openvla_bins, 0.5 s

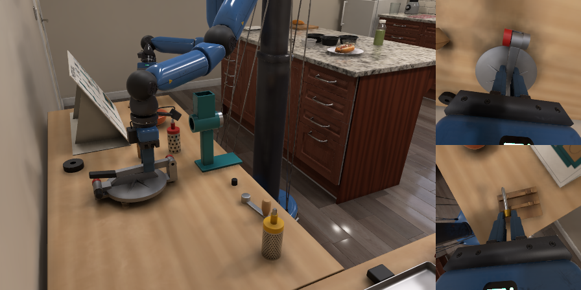R -322 -257 1567, 2 99 -14, -100 2 -1, 15. L -190 56 925, -3 90 44, 39 41 -82, 15. Base. Camera 532, -1 -89 -45

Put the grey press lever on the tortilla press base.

128 128 128 128 128 128 0 129 128 128 128 128 128 70 128 128 128
